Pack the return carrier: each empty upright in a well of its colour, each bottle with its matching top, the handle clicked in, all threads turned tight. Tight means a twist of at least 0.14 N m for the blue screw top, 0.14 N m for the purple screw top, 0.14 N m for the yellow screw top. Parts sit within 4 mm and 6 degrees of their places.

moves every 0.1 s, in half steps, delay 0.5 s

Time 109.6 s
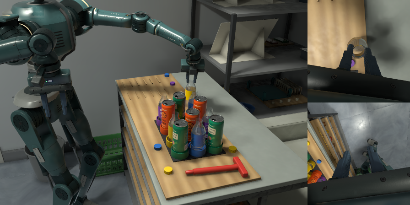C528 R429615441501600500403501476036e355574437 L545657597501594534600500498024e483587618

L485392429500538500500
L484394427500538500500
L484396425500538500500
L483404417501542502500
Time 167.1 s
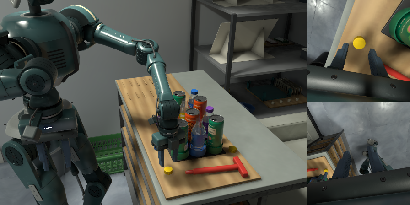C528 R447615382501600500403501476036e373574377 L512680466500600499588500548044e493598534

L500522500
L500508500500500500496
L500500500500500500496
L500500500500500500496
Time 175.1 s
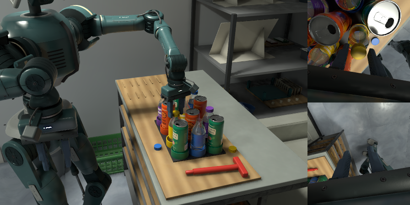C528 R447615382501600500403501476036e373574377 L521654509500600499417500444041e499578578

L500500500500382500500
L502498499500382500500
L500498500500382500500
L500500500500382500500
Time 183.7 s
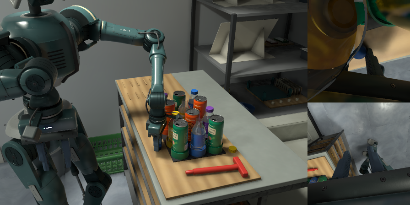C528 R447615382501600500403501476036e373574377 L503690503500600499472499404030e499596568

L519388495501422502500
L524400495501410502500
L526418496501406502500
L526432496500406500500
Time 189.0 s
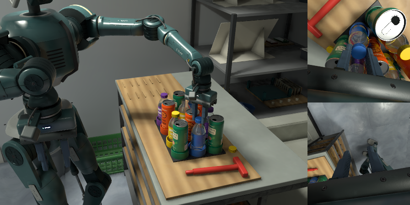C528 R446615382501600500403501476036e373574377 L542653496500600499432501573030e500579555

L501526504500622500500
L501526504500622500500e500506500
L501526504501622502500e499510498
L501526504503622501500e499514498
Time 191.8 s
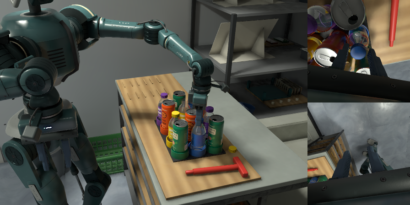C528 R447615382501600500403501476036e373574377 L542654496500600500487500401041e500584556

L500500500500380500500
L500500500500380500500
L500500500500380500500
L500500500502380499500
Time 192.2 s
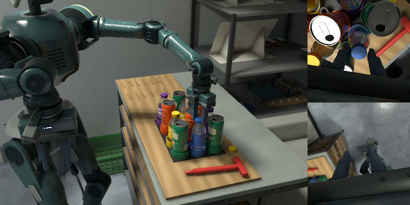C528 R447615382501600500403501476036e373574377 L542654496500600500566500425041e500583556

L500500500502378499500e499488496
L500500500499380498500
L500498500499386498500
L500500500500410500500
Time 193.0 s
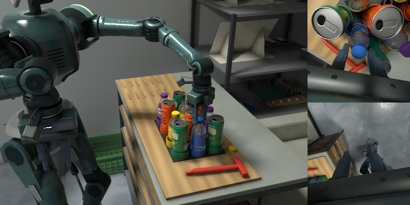C528 R447615382501600500403501476036e373573377 L542654496500600500564500577041e500580556

hold
hold
L500502500500504500500
L498510501500522500500
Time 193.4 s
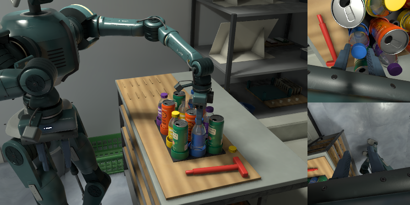C528 R447615382501600500403501476036e373574377 L542654496500600499521500598031e500580556

L499518503500546500500
L499522503501576502500
L500526504501600502500
L498530505501612502500
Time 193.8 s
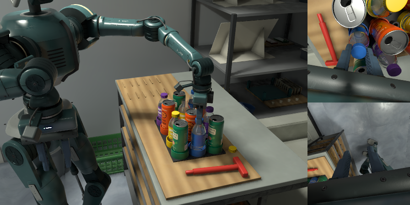C528 R447615382501600500403501476036e373574377 L543654496500600500520500598030e500580555

L498532505501614502500
L498534505503614501500
L498534505503612501500
L498534505501614502500
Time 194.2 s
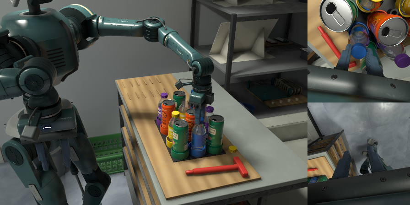C528 R446615382501600500403501476036e373573377 L543654496500600499556500583030e500581555

L498534505501614502500
L498534505501614502500
L498534505501614502500
L498534505501614502500
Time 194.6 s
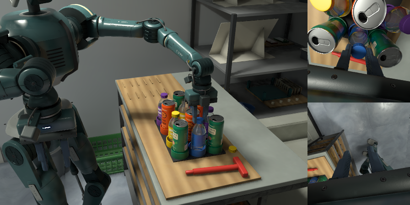C528 R446615382501600500403501476036e373574377 L543654496501600499598499517030e500582555

L498534505503614501500
L498534505503614501500
L496532506501610502500
L496532506501600502500
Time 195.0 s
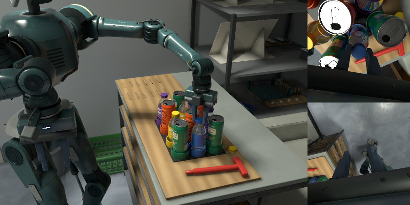C528 R446615382501600500403501476036e373574377 L543654496501600499581499441030e500583556

L498532505503588501500e499506498
L498532505503576501500
L498532505501562502500
L498532505501538504500
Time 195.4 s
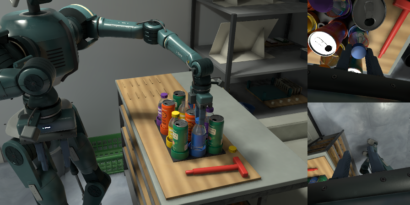C528 R446615382501600500403501476036e373574377 L543654496501600499515499401030e500584556

hold
hold
hold
L499518503
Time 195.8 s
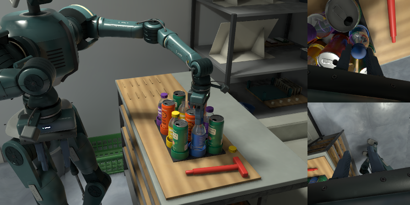C528 R446615382501600500403501476036e373574377 L542654496501600499458500409030e500583556

L498504501503502501511
L498502501
hold
hold
L499492503
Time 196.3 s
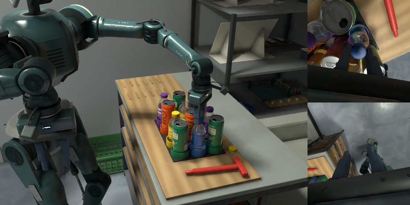C528 R446615382501600500403501476036e373574377 L542654496501600499449500414030e500583556

L493466520500490500500
L485436544500478500500
L474430581500460500500
L465442608498446501500
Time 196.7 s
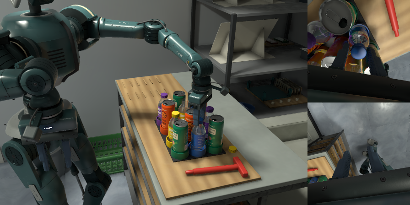C528 R447615382501600500403501476036e373574377 L542654496501600500448500414041e500583556

L460452623501440502500
L458454624501438502500
L456454624501438502500
L456454624500438500500
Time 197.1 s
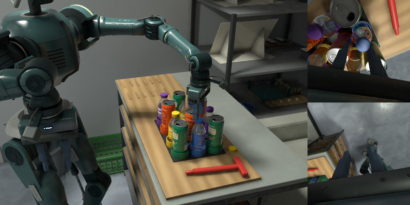C528 R447615382501600500403501476036e373574377 L541648500501600500454500411041e501579563

L456454624501438502500
L459454626501436502500
L459454626501436502500
L459454626501438502500
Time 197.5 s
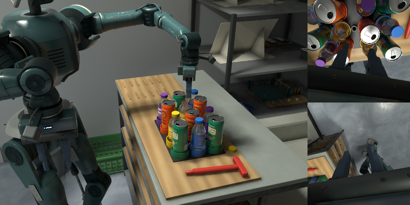C528 R447615382501600500403501476036e373574377 L533636524501600500493500400041e496572589

L458454624501438502500
L459456621503440501500
L465462604503448501500
L473470584502458499500
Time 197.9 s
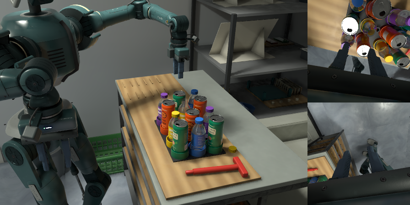C528 R447615382501600500403501476036e373574377 L524626550501600499537499407041e482570612

L484484547500476500500
L496494517
hold
hold
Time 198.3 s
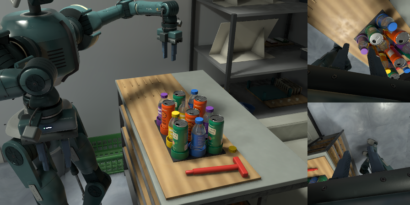C528 R447615382501600500403501476036e373574377 L515617575501600500573499432041e463573629

B500500501
B501497509
B503492524
L500500500 B506486541
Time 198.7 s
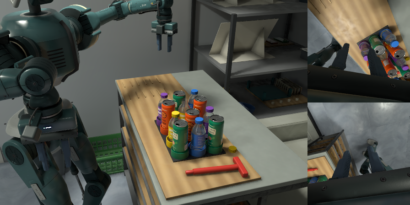C528 R447615382501600500403501476036e373574377 L511613586501600499585499448041e455576633

B509481555
B511477565
B512476570
B512476570
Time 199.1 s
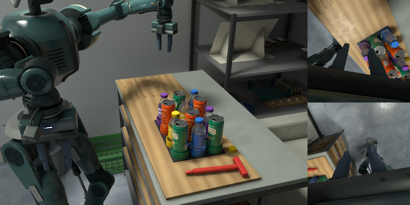C528 R448615382501600500403501475036e374574377 L511613587501600500586499448041e454576633

B511478566
B509481556
B507486543
B504491527
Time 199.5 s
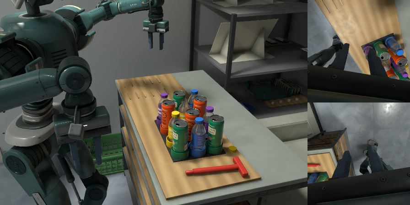C528 R467615383501600500408501461036e395574367 L500613595501600500592499461041e437576633

B501496512
B500496512
B500491525
B500484543
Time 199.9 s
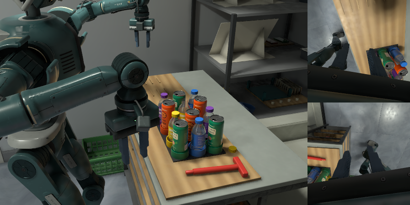C528 R492615389500600501417501445036e424574360 L484613604501600500598499479041e415576629

B501479557
B502476567
B502474571
B501474571
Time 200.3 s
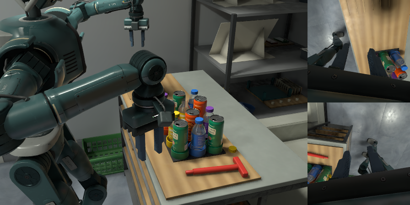C528 R499615392500600500420501440036e433574359 L479613606501600500599499485041e408576627

B501476566
B501480556
B501485542
B500491526
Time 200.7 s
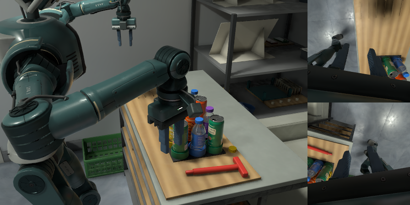C528 R514615401500600501430501428036e454574358 L461613609501600500600499500041e389576619

B500496512
B499496512
B496491526
B494485544
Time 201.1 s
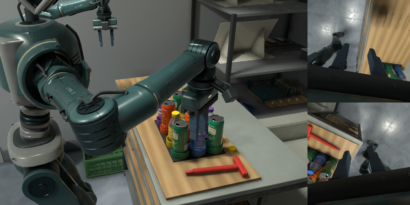C528 R531615414500600501445501416036e480574361 L440613608501600501598499519041e366576604

B492480557
B492476566
B491474571
B491475570
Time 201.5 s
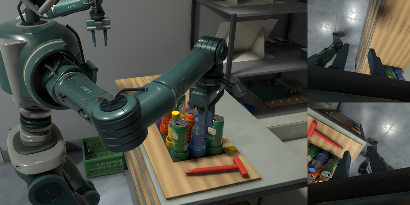C528 R536615419500600501450501413036e487574363 L433613608501600501597499525041e360576599

B492477563
B493481553
B495486539
B497492523
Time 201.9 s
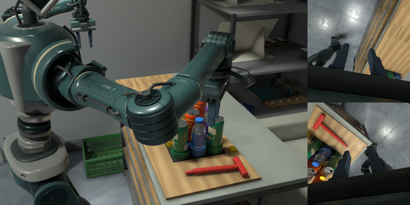C528 R543615432500600501464501407036e504574369 L413613602501600501592499539041e342576583

hold
hold
hold
hold
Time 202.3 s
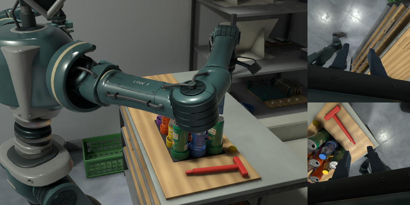C528 R550615448500600501482501402036e523574379 L391613591501600501583499556041e325576559

hold
R513526523500508500508
R526554546500518500500
R537576563500526500500
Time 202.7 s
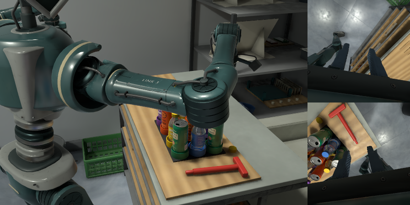C528 R551615452500600501486501401036e527574381 L386613589501600501581499559041e321576554

R542582569500528500500
R543588571500528500500
R542588574500530500500
R542588574502530499500
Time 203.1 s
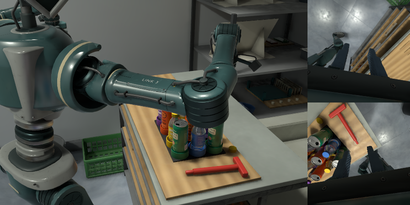C528 R552617453500600501484501401038e528573382 L386613589501600501581499559041e321576554

R544588575502530499500
R544588573502530499500
R542588574501530497500
R542586574501528497500
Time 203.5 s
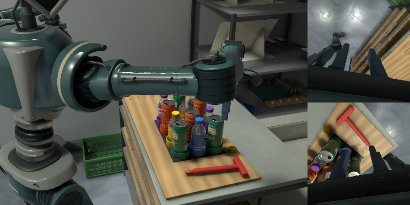C528 R560634466500600500465500406044e534568397 L386613589501600501581499559041e321576554

R541582572502528499500
R534572560502524499500
R526556546502518499500
R515530527499510498500
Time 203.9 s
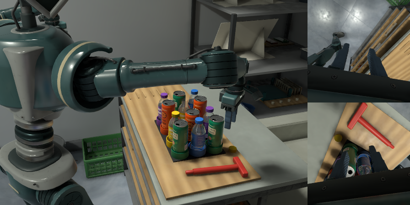C528 R569652481499600500446500416044e539570417 L386613589500600501581499559041e321576554

R506510510
hold
R500500500502500499500
R500500500
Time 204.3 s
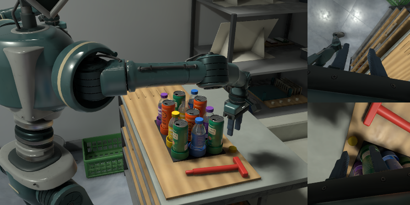C528 R577669495500600500431500427044e539581438 L386613589500600501581499559041e321576554

hold
R500492500500502500500
R500456500500518500500
R502418499500536500500
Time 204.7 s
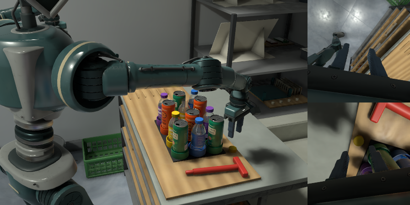C528 R579673498501600499428500431044e537585444 L386613589501600501581499559041e321576554

R502400499500548500500
R498412501500556500500
R498444501498570501500
R500474500499584503500
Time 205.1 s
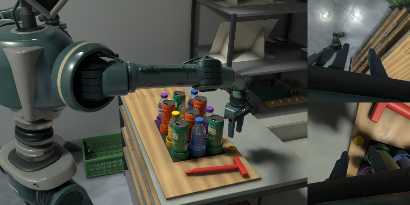C528 R579672498501600500428501431044e537585444 L386613589501600501581499559041e321576554

R502494499500594500500e497484503
R500502500500596500500
R498506501500596500500
R500520500500594500500e503520501
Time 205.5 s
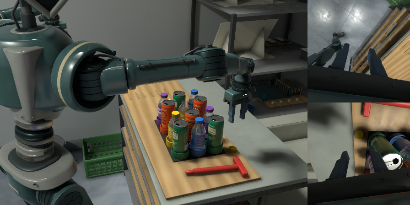C528 R579655498501600500410501457044e539575439 L386613589501600501581499559041e321576554

R500556500500588500500e501536508
R502592499500580500500
R500600500500566500500
R500586500500550500500
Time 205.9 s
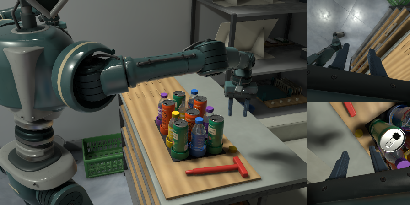C528 R579651498501600500402501520044e538572440 L386613589500600501581499559041e321576554

R500550500500528500500
hold
hold
hold
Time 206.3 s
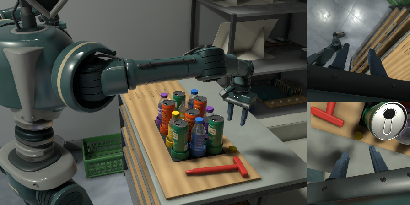C528 R579662498501600500433500574044e538578442 L386613589501600501581499559041e321576554

hold
hold
R500530500
R500560500
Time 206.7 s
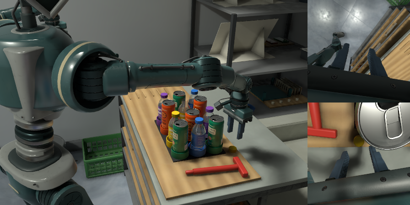C528 R579674498500600500452500588044e537585445 L386613589501600501581499559041e321576554

R498576501
R501570502
R500556500
R500540500500500500496
R500520500
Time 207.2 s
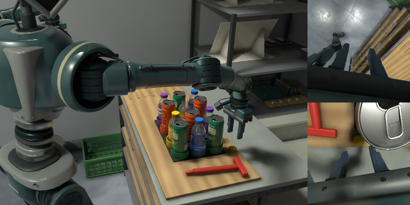C528 R579675498501600500452500588044e537586446 L386613589501600501581499559041e321576554

R500508500499500498496
R502500499501500497496
R502500499502500499496
R500500500500500500496
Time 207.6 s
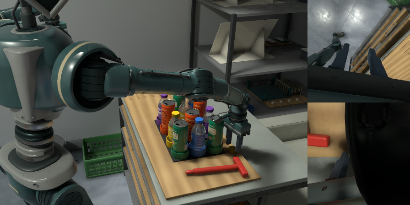C528 R579690498500600499451501587044e533597451 L386613589501600501581499559041e321576554

R498500501500500500496
R500498500500500500496
R502498499500500500496
hold
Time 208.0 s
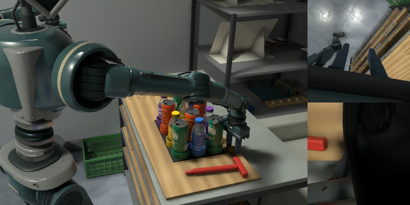C528 R579692498501600500451501587036e532599452 L386613589501600501581499559041e321576554

R498494501500500500496
R498458501500498500500
R498414501500496500500
R495380504500490500505
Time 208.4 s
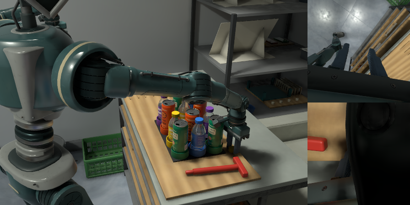C528 R579692498501600500452501587031e532599452 L386613589501600501581499559041e321576554

R491370505498482501500
R488368509498476501500e511416472 Le498500501
R484378513499470503500e503424480
R476406520501452502500e500446489
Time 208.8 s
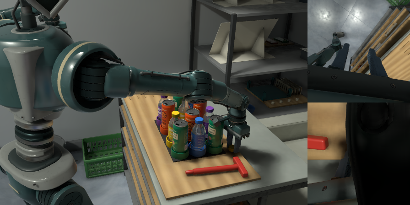C528 R579689498501600500451501587030e533596450 L386613589500600501581499559041e321576554

R468440528500434500500
R461470532500418500500
R459484538500410500500
R455492539500406500500
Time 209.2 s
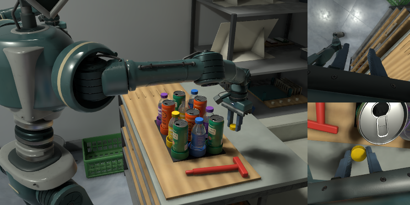C528 R577663500501600500442501581030e538578442 L386613589501600501581499559041e321576554

R453492540500406500500
R455492539500406500500
R457494538500406500500
R457498538500406500500
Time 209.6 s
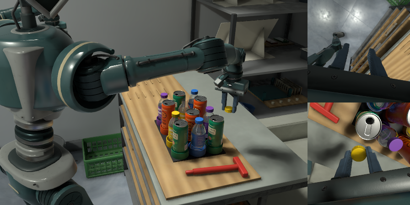C528 R571649505501600500412501548030e538570441 L386613589500600501581499559041e321576554

R454498537499406503500e490500530
R453498540498406501500e488500530
R457496538500406500500e489500532
R454498537500404500500
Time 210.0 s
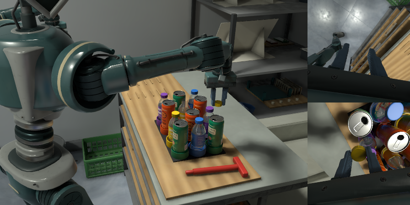C528 R562647513501600500402501483030e537570445 L386613589501600501581499559041e321576554

R456496536501406502500
R455498539501406502500
R457498538500406500500
R455498539502406499500
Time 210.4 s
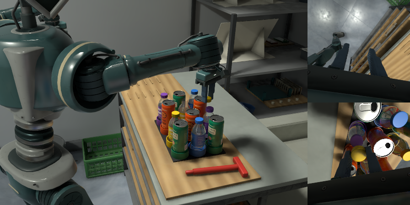C528 R552646521500600500434500425030e535570451 L386613589500600501581499559041e321576554

R456496536502408499500
R463496532500420500500
R471498524500438500500e486498525
R484500515500466500500
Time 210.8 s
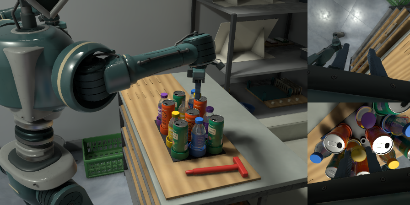C528 R543645529500600500496500400030e532571457 L386613589501600501581499559041e321576554

R495500504500488500500
hold
hold
R500522500
